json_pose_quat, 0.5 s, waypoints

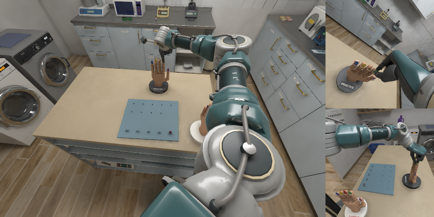R 605 -604 250, 5 -8 -100, 59 -80 10, 0, tips 15 37 125, 17 53 126, 7 45 63, -10 43 56, -22 42 50. Base. Camera 104 -61 717, 41 -44 -80, -73 -68 0
{"arm": {"position": [0.605, -0.604, 0.250], "rotation": [0.047, 0.949, 0.313, 0.013], "gripper": 0.000, "thumb": [0.015, 0.037, 0.125], "index": [0.017, 0.053, 0.126], "middle": [0.007, 0.045, 0.063], "ring": [-0.010, 0.043, 0.056], "little": [-0.022, 0.042, 0.050]}, "base": [0.000, 0.000, 0.000]}

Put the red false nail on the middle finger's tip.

{"arm": {"gripper": 0.004, "thumb": [0.016, 0.032, 0.125], "index": [0.016, 0.061, 0.126], "middle": [0.006, 0.044, 0.074], "ring": [-0.010, 0.040, 0.064], "little": [-0.021, 0.040, 0.056]}}
